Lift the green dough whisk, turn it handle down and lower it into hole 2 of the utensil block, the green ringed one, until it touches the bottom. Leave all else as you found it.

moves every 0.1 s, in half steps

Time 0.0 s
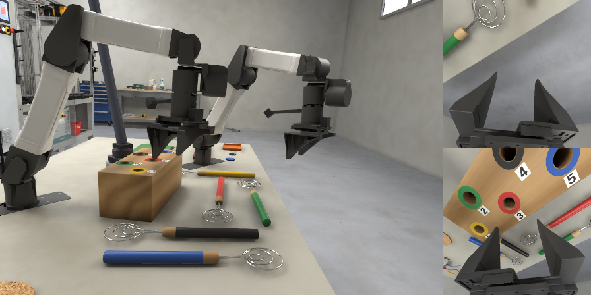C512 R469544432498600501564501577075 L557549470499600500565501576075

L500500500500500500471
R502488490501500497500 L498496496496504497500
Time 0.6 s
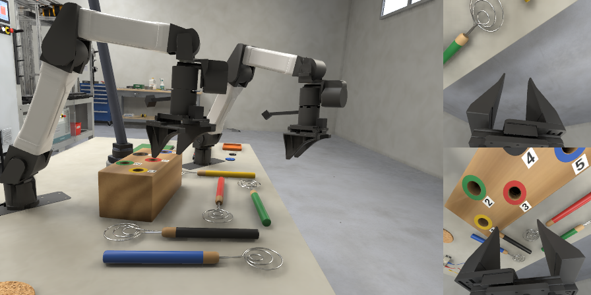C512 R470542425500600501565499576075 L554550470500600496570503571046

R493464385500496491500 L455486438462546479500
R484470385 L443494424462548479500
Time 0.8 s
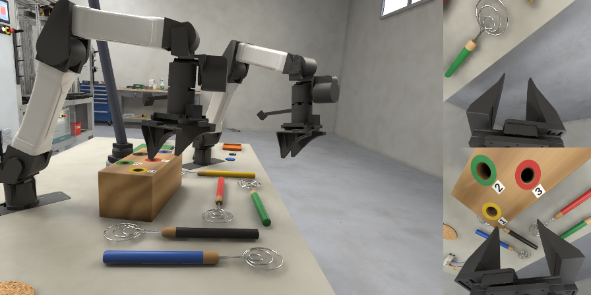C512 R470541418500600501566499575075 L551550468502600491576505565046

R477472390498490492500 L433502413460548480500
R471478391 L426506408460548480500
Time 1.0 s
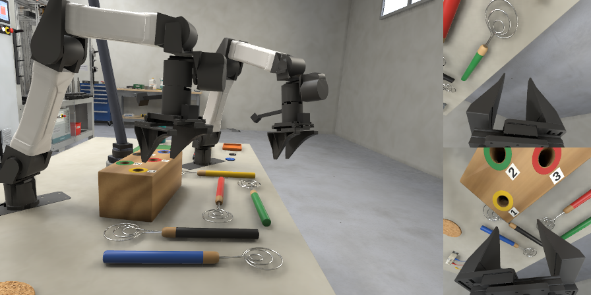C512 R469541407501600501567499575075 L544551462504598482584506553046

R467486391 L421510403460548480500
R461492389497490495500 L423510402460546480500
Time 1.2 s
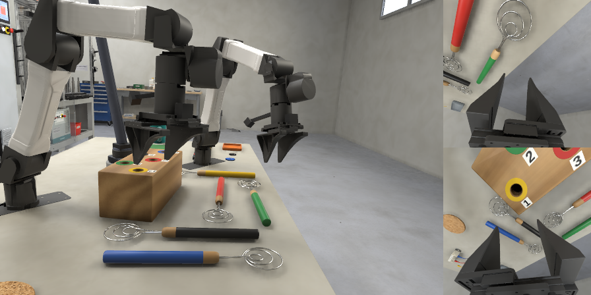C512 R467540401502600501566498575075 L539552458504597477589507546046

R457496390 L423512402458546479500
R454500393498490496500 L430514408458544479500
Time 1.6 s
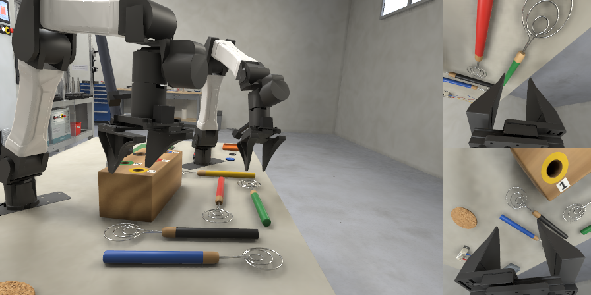C512 R461540385502600500567498574075 L526557448504593463597506525046

R442496404 L474516437461540482500
R443494415498490492500 L488512450465534484500
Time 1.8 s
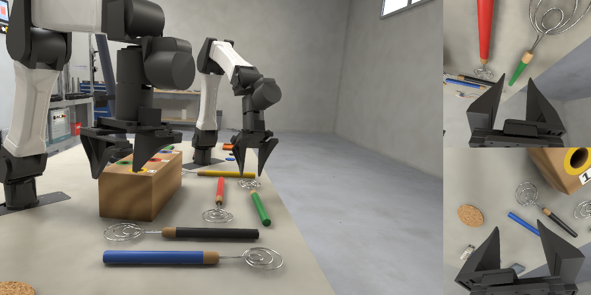C512 R456540376502600500567499574075 L523560444503589455599504514046

R444492425 L500506460470528486500
R452492441496490493500 L504498469474520489500
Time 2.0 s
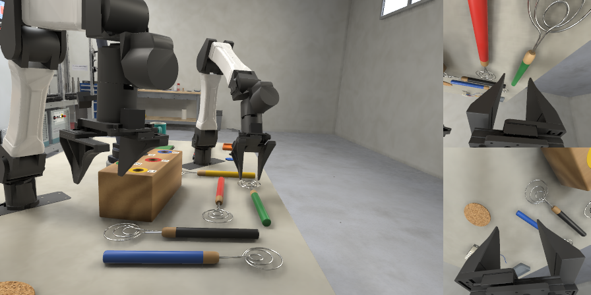C512 R453541371503600500567498574075 L523562443502588452599503510046

R460492453493490495500 L507490474
R473494469
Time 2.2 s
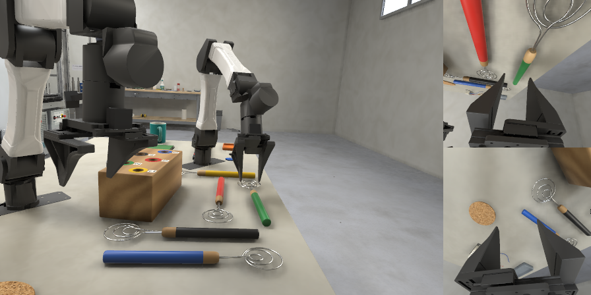C512 R449540366503600499566498575075 L523562441502585448600501506046

hold
hold
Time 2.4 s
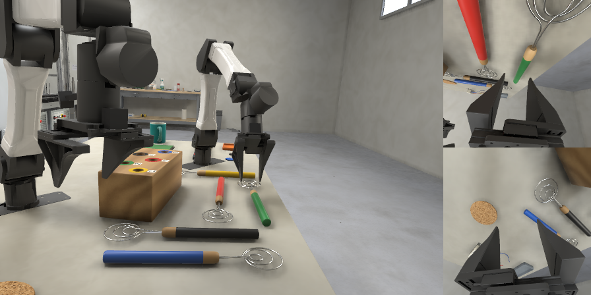C512 R448540365504600499565499576075 L524562440502584447600500505046

R495494494
L500490496
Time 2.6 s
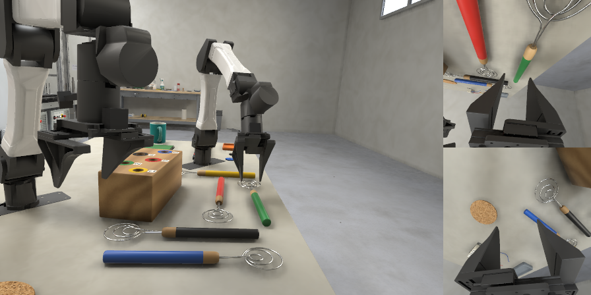C512 R448540365504600499564499577075 L524562440502584446600500505046

R495494496 L508498489495504498500
L520512478496506497500
L526534480502506499500
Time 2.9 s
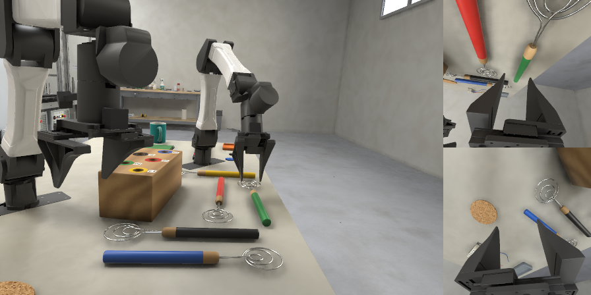C512 R448540365504600499564499577075 L524562440502584446600500504046

L526566489507506501500
L524576494508506503500
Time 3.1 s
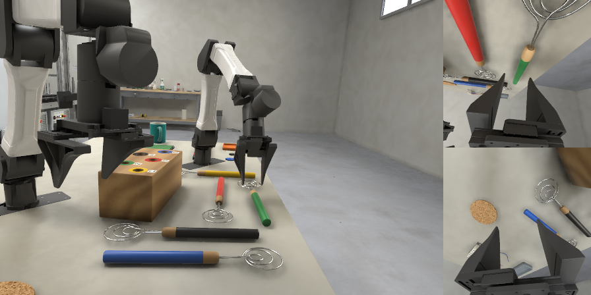C512 R448540365504600499564499577075 L525565439502585447600500503046

L519570497
L513554495
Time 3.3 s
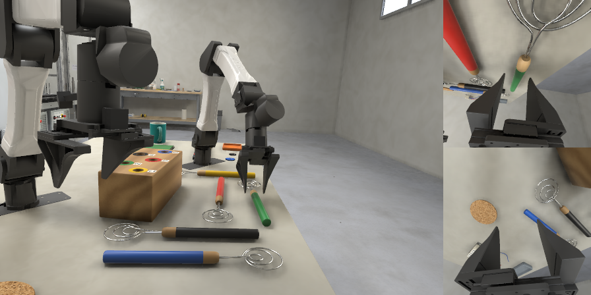C512 R448540365504600499564499577075 L527570439501587450600501503046

L507544496
L504534498
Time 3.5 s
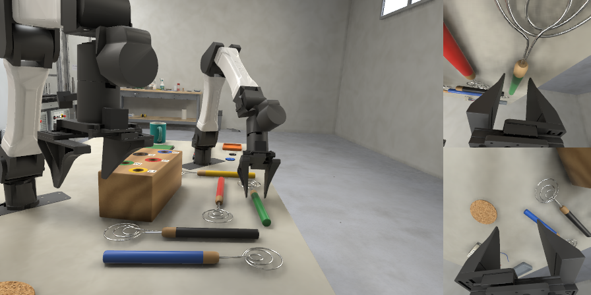C512 R448540365504600499564499577075 L527573439500586450600501502046

L504526498
hold
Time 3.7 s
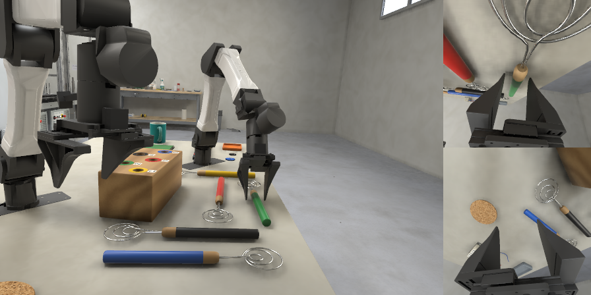C512 R448540365504600499564499577075 L527574439500586449600501502046

hold
hold
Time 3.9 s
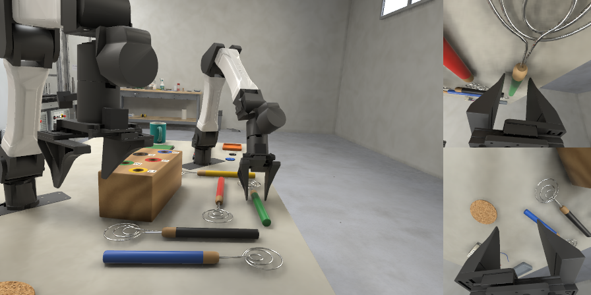C512 R448540365504600499564499577075 L528574438501586449600500502046

hold
L500518504501502502460
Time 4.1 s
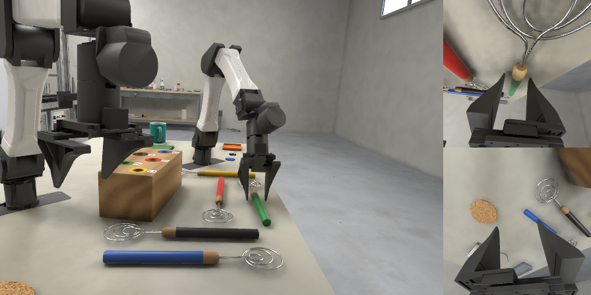C512 R448540365504600499564499577075 L528574438501586448600500502046

L500518504501502502460
L500518504501502502460
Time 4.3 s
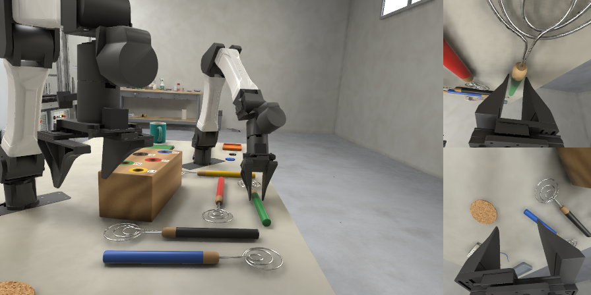C512 R448540365504600499564499577075 L528574438501586448600500501020

L500518504501500502480
hold
L501488502498500501500
L504442495495500498500
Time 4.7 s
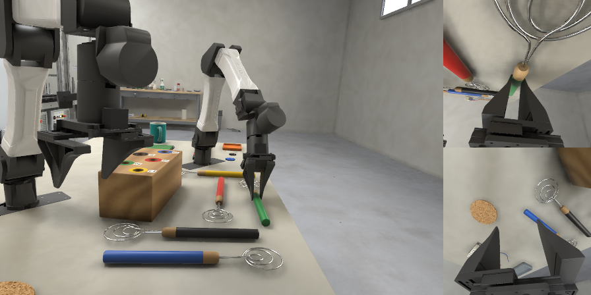C512 R448540365504600499564499577075 L528574438501585448600500501019

L502426495496496506500
L496426493498488519500
